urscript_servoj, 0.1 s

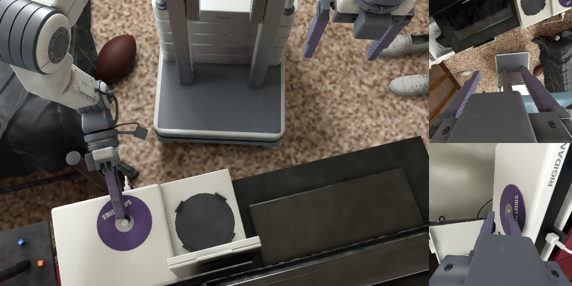R joints 17 74 119 149 81 -97, 784 -206 113, 91 27 -33, -32 -9 -94, 23. L joints -4 -3 108 0 75 4, 587 162 475, 0 0 -100, 0 -100 0, 80. Torso joints 939. Camera 899 -12 1025, -29 0 -96, -4 100 1
servoj([0.2917, 1.2917, 2.0696, 2.5935, 1.4194, -1.6888]) # right
rq_move(181) # right
servoj([-0.0754, -0.0542, 1.8877, 0.0000, 1.3081, 0.0752]) # left
rq_move(0) # left
set_torso([0.939])

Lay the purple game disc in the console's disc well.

servoj([0.3326, 1.3006, 2.1232, 2.5604, 1.4531, -1.7294]) # right
rq_move(178) # right
servoj([-0.0761, -0.0540, 1.8863, -0.0002, 1.3095, 0.0758]) # left
